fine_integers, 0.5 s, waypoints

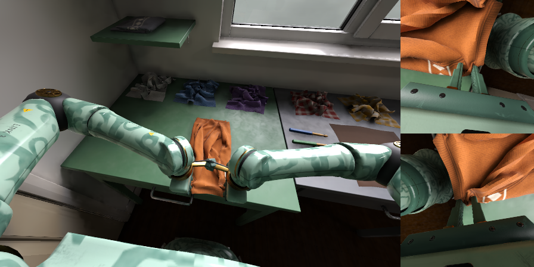R 337 -59 776, 4 10 -99, 100 -2 4, 19. L 341 72 776, 5 -10 -99, -100 0 -5, 20. Base. Head 8 52. Camera 183 10 1266, 61 8 -79, 14 -99 0
33687,-5942,77560,-22080,-21733,-1524,1891,34116,7186,77614,21933,-21904,1596,1951,0,0,0,1380,9091

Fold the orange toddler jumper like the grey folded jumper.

33669,-5940,77232,-21991,-21808,-1316,1580,34071,7179,77373,21874,-21818,1463,1551,-27,11,1,1385,9067
